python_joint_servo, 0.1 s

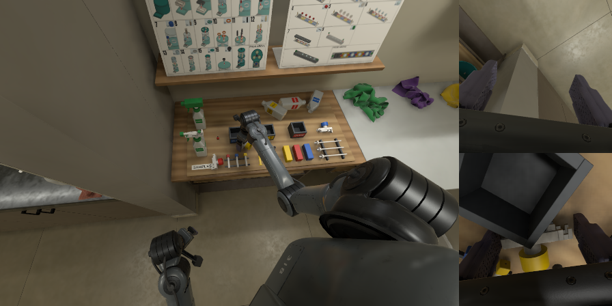R joints 5 3 26 91 3 -97 153, 418 -440 875, 0 0 -100, -4 -100 0, 93. L joints -10 7 -31 120 3 -107 29, 310 91 938, 0 0 -100, 0 100 0, 94. Torso joints 564. Base. Head -50 65. Camera 199 -47 1675, 28 -33 -90, -77 -64 0
right.servo_j([0.083, 0.045, 0.461, 1.595, 0.046, -1.690, 2.672])
right.gripper.move(0.093)
left.servo_j([-0.180, 0.124, -0.533, 2.091, 0.045, -1.873, 0.503])
left.gripper.move(0.094)
torso.move(0.564)
base.move(0.000, 0.000, 0.000)
head.move(-0.872, 1.126)

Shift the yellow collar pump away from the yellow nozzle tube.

right.servo_j([0.083, 0.046, 0.460, 1.594, 0.045, -1.690, 2.674])
right.gripper.move(0.053)
